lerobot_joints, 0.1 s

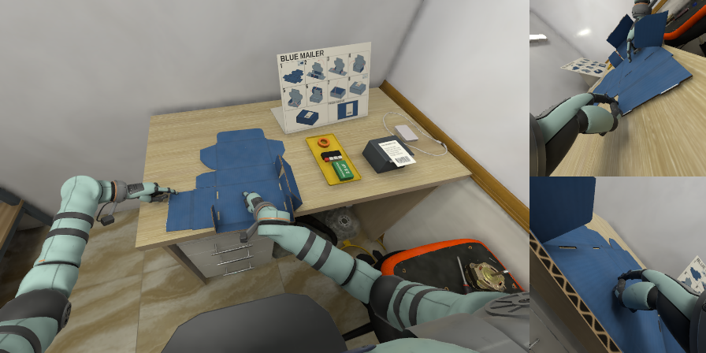R joints 17 15 -40 100 3 -68 64, 463 -60 -7, 24 5 -97, 96 15 25, 0, tips 27 66 79, 25 95 101, 4 34 53. L joints 34 25 -2 59 100 -86 -53, 545 232 5, 9 -23 -97, -37 90 -24, 0, tips 28 -65 79, 25 -93 102, 5 -33 54. Torso joints 261. Base. Head -12 47. Camera 122 -17 620, 59 -14 -80, -21 -98 2
{"right_j1.pos": 16.6, "right_j2.pos": 15.3, "right_j3.pos": -40.1, "right_j4.pos": 100.2, "right_j5.pos": 2.8, "right_j6.pos": -67.8, "right_j7.pos": 64.5, "right_grip.pos": 0, "right_thumb_x.pos": 27.3, "right_thumb_y.pos": 65.8, "right_thumb_z.pos": 79.5, "right_index_x.pos": 24.8, "right_index_y.pos": 95.0, "right_index_z.pos": 100.6, "right_middle_x.pos": 4.4, "right_middle_y.pos": 33.8, "right_middle_z.pos": 53.3, "left_j1.pos": 34.1, "left_j2.pos": 24.8, "left_j3.pos": -1.9, "left_j4.pos": 59.0, "left_j5.pos": 99.6, "left_j6.pos": -86.2, "left_j7.pos": -53.2, "left_grip.pos": 0, "left_thumb_x.pos": 27.6, "left_thumb_y.pos": -65.2, "left_thumb_z.pos": 79.4, "left_index_x.pos": 24.6, "left_index_y.pos": -92.6, "left_index_z.pos": 101.6, "left_middle_x.pos": 4.6, "left_middle_y.pos": -33.3, "left_middle_z.pos": 53.8, "t1.pos": 261.0, "forward.pos": 0.0, "left.pos": 0.0, "turn_left.pos": 0.0, "pan.pos": -12.0, "tilt.pos": 46.9}

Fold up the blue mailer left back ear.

{"right_j1.pos": 17.5, "right_j2.pos": 15.2, "right_j3.pos": -40.5, "right_j4.pos": 98.3, "right_j5.pos": 6.3, "right_j6.pos": -69.3, "right_j7.pos": 62.8, "right_grip.pos": 0, "right_thumb_x.pos": 27.3, "right_thumb_y.pos": 65.8, "right_thumb_z.pos": 79.5, "right_index_x.pos": 24.0, "right_index_y.pos": 59.0, "right_index_z.pos": 105.4, "right_middle_x.pos": 4.4, "right_middle_y.pos": 33.8, "right_middle_z.pos": 53.2, "left_j1.pos": 34.4, "left_j2.pos": 24.3, "left_j3.pos": -2.1, "left_j4.pos": 59.1, "left_j5.pos": 98.4, "left_j6.pos": -84.9, "left_j7.pos": -52.6, "left_grip.pos": 0, "left_thumb_x.pos": 27.6, "left_thumb_y.pos": -65.7, "left_thumb_z.pos": 79.2, "left_index_x.pos": 25.0, "left_index_y.pos": -93.1, "left_index_z.pos": 101.6, "left_middle_x.pos": 4.7, "left_middle_y.pos": -33.3, "left_middle_z.pos": 53.8, "t1.pos": 260.2, "forward.pos": 0.0, "left.pos": 0.0, "turn_left.pos": 0.0, "pan.pos": -11.9, "tilt.pos": 46.9}
